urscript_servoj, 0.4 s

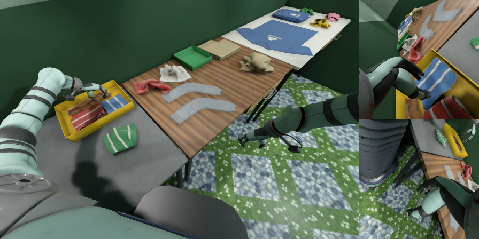R joints 111 52 -144 105 -23 19 88, 423 -209 853, 0 -24 -97, 2 97 -24, 53, tips 13 7 104, 18 72 106, 3 72 105. L joints 25 65 -3 59 117 -80 -37, 499 557 892, 5 0 -100, -83 56 -4, 34, tips 8 -7 104, 18 -55 106, 4 -53 106. Torso joints 265. Base. Head 14 49. Camera 121 21 1382, 56 16 -81, 25 -97 -2
servoj([1.9428, 0.9055, -2.5129, 1.8352, -0.3990, 0.3398, 1.5321]) # right
rq_move(88) # right
set_thumb([0.013, 0.007, 0.104]) # right
set_index([0.018, 0.072, 0.106]) # right
set_middle([0.003, 0.072, 0.105]) # right
servoj([0.4421, 1.1320, -0.0571, 1.0284, 2.0403, -1.3915, -0.6459]) # left
rq_move(146) # left
set_thumb([0.008, -0.007, 0.104]) # left
set_index([0.018, -0.055, 0.106]) # left
set_middle([0.004, -0.053, 0.106]) # left
set_torso([0.265])
set_base([0.000, 0.000, 0.0000])
set_head([0.2497, 0.8484])

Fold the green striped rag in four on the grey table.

servoj([1.9436, 0.9061, -2.5135, 1.8367, -0.3990, 0.3386, 1.5324]) # right
rq_move(87) # right
set_thumb([0.013, 0.006, 0.104]) # right
set_index([0.018, 0.072, 0.105]) # right
servoj([0.3841, 1.1494, -0.0481, 1.1217, 2.0285, -1.3591, -0.6010]) # left
rq_move(157) # left
set_thumb([0.013, -0.018, 0.105]) # left
set_index([0.018, -0.061, 0.106]) # left
set_middle([0.004, -0.062, 0.106]) # left
set_base([0.000, 0.000, -0.0004])
set_head([0.2478, 0.8480])
